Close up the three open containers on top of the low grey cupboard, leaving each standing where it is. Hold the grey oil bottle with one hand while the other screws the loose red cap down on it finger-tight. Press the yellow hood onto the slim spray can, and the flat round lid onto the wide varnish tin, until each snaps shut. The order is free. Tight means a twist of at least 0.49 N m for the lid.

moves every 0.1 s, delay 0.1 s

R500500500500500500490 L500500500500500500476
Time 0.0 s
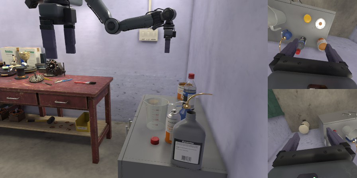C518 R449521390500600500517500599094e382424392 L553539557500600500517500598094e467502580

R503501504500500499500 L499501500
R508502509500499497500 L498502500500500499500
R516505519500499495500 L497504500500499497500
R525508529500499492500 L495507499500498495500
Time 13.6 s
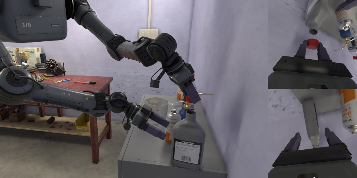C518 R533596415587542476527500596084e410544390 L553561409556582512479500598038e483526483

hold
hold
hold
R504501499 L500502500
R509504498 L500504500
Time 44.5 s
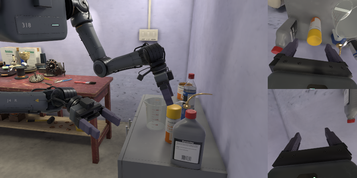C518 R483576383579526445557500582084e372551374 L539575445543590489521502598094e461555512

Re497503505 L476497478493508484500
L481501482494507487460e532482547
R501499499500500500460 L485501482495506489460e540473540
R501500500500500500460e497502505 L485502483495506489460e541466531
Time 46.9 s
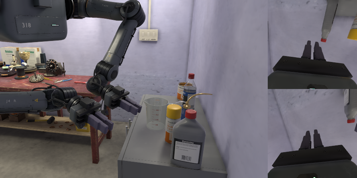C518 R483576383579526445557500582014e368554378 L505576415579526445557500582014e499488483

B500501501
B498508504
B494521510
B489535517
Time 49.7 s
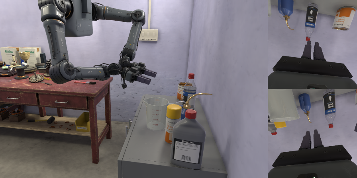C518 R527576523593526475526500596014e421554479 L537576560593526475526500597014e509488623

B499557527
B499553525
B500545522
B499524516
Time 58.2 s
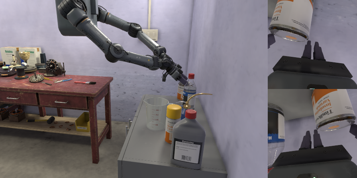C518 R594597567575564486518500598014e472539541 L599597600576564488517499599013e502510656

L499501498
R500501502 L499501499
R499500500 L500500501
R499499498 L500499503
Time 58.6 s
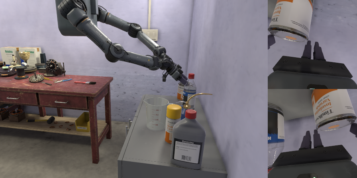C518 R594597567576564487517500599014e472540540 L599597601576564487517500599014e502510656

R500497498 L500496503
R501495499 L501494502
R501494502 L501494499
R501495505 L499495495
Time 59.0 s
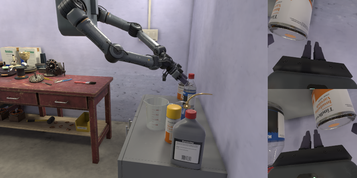C518 R594595567576564487517500599014e471540539 L599595601576564487517500598014e503509658

R501498508 L498498492
R501501508 L499502492
R501504505 L499505495
R501507502 L500506498
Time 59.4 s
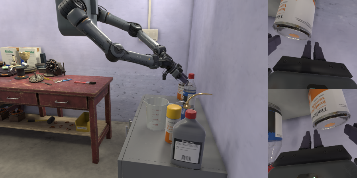C518 R595595570576564487517500599014e473539542 L599596598576564487517500598014e502510656

R500508501 L500507499
R499507500 L500507500
R497509499 L498508501
R496509499 L496508501
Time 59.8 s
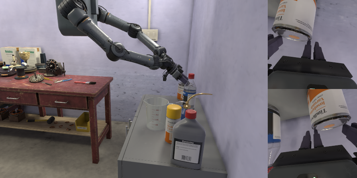C518 R596596571576563487517499599014e473538543 L600597598576563487517500599014e501511654

R496509499 L496508501e499500495
hold
hold
hold
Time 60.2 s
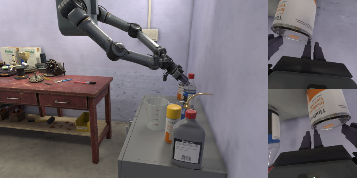C518 R596596571577563488517499599014e473538544 L600597598577563486517501599014e501511653

R494507498 L495506502
R494504497 L495503502
R495500497 L496498502
R497496496 L498494503
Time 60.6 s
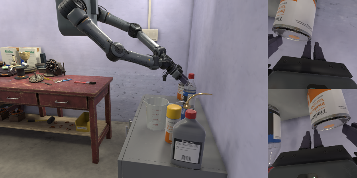C518 R595596570576564487517499599014e472539543 L599597598576564487517500598014e502510655

R499494493 L501493507
R500496490 L502497510
R499502491 L502502508
R498506494 L501505505
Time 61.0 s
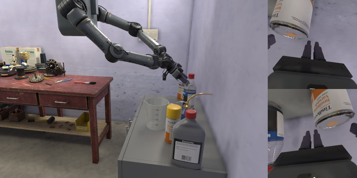C518 R594595567576564487517500599014e471540540 L599595602576564487517500599014e503509658

R499506498 L500505503
R500504499 L500504501
R500502501 L500503500
R500501502 L499501498
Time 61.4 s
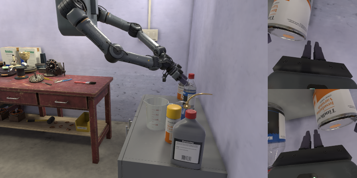C518 R594597566576564487517500599014e471540540 L599597602576564487517500598014e502510658

R500500503 L499500497
R501500503 L500500497
R501500502 L500501497
R500500502
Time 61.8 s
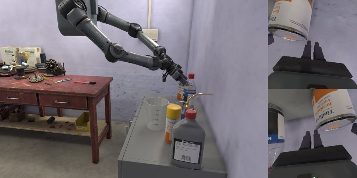C518 R594597567576564487517500599014e472539541 L599597601576564487517500598014e502510657

R500499502 L500499499
R500497502 L500497500
R500495501 L500495501
R501493501 L500494501
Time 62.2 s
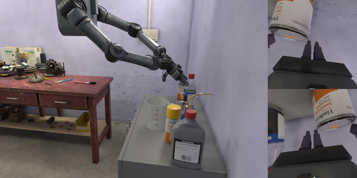C518 R594596568576564487517500599014e472540541 L599596601576564487517500598014e502509657

R500493500 L500493501
R500494499 L500494500
R500496499 L500495499
R500497500
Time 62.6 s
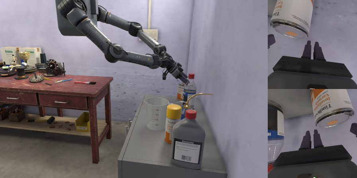C518 R594593568576564487517500599014e471540540 L599593601576564487517500598014e503508659

hold
L500500500
hold
hold
R496495500500500500536e498501492 L496495502500500500536
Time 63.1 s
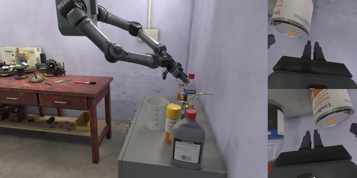C518 R594593568576564487517500599014e471540539 L599593601576564487517500598014e503508659

R491489499 L492489505
R484481496 L486481509e506481525
R477474496 L480474511e505475533
R474470496 L477470513e502477537
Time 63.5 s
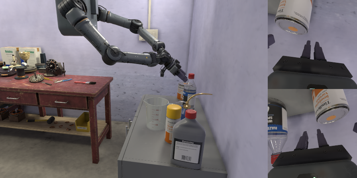C518 R587584566576564487517500599047e466544531 L593585604576564487517500598031e505500670

R475471496 L478471512e500480532
R482478496 L484478509
R490486497 L490486505
R496493499 L495494503
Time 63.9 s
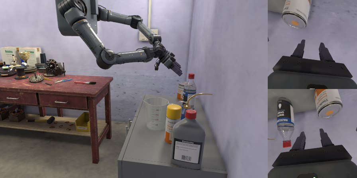C518 R579575565576564487517500599050e461546524 L585575608576564487518500598050e505493681

hold
R500500500
hold
hold
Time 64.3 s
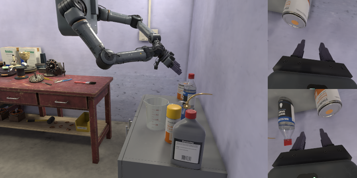C518 R578574565576564487517500599050e461546523 L585575608576564487517500598050e505493681

hold
hold
hold
hold
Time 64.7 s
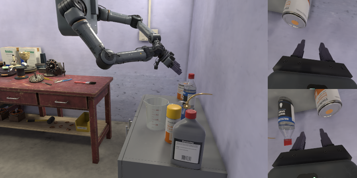C518 R578574565576564487517500599050e461546523 L585575609576564487517500598050e505493681

hold
hold
hold
hold
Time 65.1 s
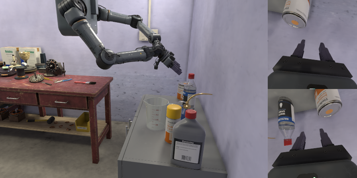C518 R578574565576564487517500599050e461546523 L585575608576564487517500598050e505493681

done
